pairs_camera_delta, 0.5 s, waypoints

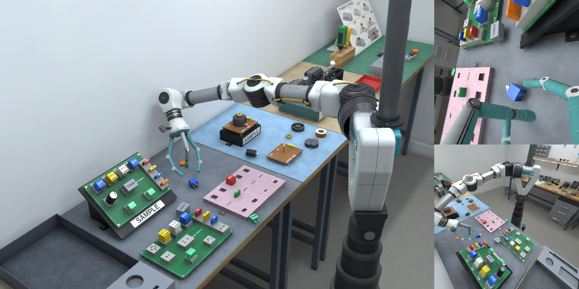R -98 96 1885, 30 94 -19, -28 27 92, 65, tips 0 41 170, 33 19 200, -33 18 200. Base. Camera 1118, -2 -86 -52

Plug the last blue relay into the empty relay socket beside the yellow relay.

position x=+0 y=+1 z=+0 grip=-12 thumb thumb_x=+0 thumb_y=+0 thumb_z=+0 index index_x=-8 index_y=-4 index_z=+0 middle middle_x=+8 middle_y=-4 middle_z=+0 | base forward=+0 left=-1 turn_left=+0.0
